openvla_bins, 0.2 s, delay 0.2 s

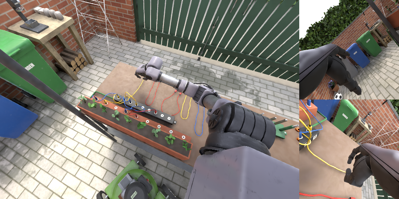R -56 -159 877, 3 44 90, -84 -48 26, 5, tips 16 32 109, 22 61 110, 5 43 74, -11 40 66, -27 38 59. L -374 525 441, -50 21 84, 66 72 21, 96, tips 15 12 123, 26 -105 124, 5 -106 125, -16 -106 122, -40 -102 103. Base. Head -63 60. Camera 782, 0 -50 -87

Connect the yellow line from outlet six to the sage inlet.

132 113 150 170 139 117 15 128 128 128 128 128 128 128 128 128 128 128 128 128 128 128 128 128 128 128 128 128 255 128 128 128 128 128 128 128 128 128 128 128 128 128 128 128 128 128 128 128 128
